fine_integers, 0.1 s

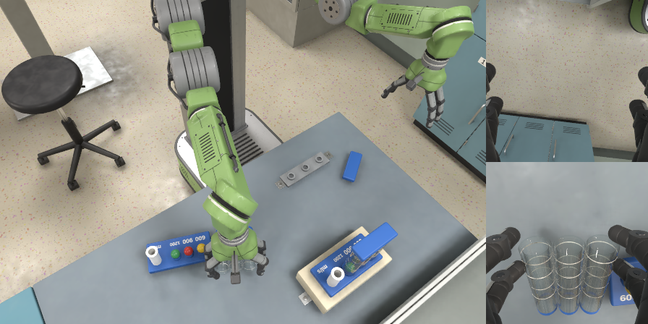R 640 -413 53, 9 -3 -100, -53 -85 -2, 81, tips 19 -51 147, 18 46 147, -18 54 147, -18 -51 147. L 574 239 97, 3 -2 -100, -100 -7 -3, 126, tips 18 74 147, 18 -74 147, -18 -74 147, -18 74 147. Camera 863 -557 867, -45 33 -83, 59 81 0
64012,-41322,5252,30104,-8565,1508,8114,1875,-5080,14700,1842,4634,14701,-1842,5384,14698,-1842,-5102,14723,57406,23925,9659,-22915,21454,-583,12610,1842,7401,14657,1842,-7408,14653,-1842,-7408,14653,-1842,7409,14653

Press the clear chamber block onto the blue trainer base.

63845,-41098,7080,30330,-7936,3205,8407,1790,-4931,14702,1842,5134,14601,-1842,4815,14596,-1842,-4875,14619,57349,23918,9701,-22914,21453,-599,12610,1842,7401,14657,1842,-7408,14653,-1842,-7408,14653,-1842,7409,14653
